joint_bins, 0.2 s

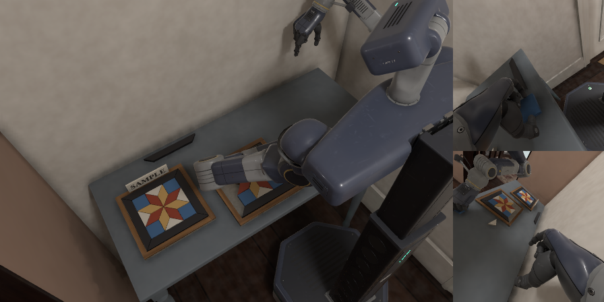R joints 33 76 -47 66 92 -105 -60, 534 -171 273, 0 0 -100, -4 100 0, 53, tips 15 0 124, 15 93 126, 6 43 74, -10 40 66, -22 39 60. L joints 36 55 -124 122 37 -48 11, 204 -37 26, 0 0 -100, 1 100 0, 27, tips 17 -18 107, 16 -76 108, 6 -45 64, -10 -41 58, -22 -41 52. Torso joints 608. Base. Camera -273 571 1133, 54 -25 -81, -51 -86 -8

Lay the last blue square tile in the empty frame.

128 128 128 128 128 128 128 140 128 128 128 128 128 128 128 128 128 128 128 128 128 128 128 145 156 127 136 158 142 111 32 128 128 128 128 128 128 128 128 128 128 128 128 128 128 128 128 128 128 128
